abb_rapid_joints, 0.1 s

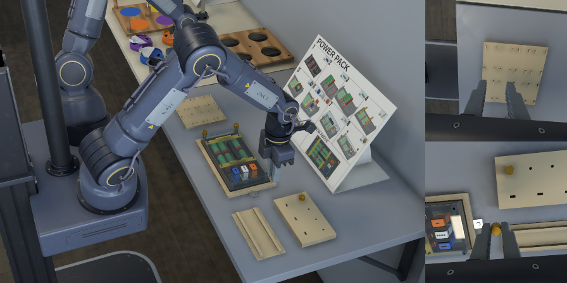R joints -11 38 -17 97 -14 46 9, 489 -225 104, 0 0 -100, -1 -100 0, 15. L joints -9 25 -19 112 -18 42 94, 414 266 117, 0 0 -100, 100 -2 0, 28. Torso joints 526. Base. Camera -120 -1261 1169, 30 72 -63, 93 -37 2
T_ROB_R: MoveAbsJ [-11.5,37.5,-16.6,97.3,-14.3,46.5,8.9], vmax, fine, tool0;
T_ROB_R: g_MoveTo 14.7;
T_ROB_L: MoveAbsJ [-9.4,25.4,-19.2,112.2,-17.8,42.1,94.3], vmax, fine, tool0;
T_ROB_L: g_MoveTo 27.6;
Set_torso [526.0];
Set_base [0.0,0.0,0.0];

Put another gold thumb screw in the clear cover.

T_ROB_R: MoveAbsJ [-18.7,34.3,-17.5,107.2,-15.4,42.3,16.5], vmax, fine, tool0;
T_ROB_R: g_MoveTo 0.0;
Set_base [0.1,-0.2,0.0];
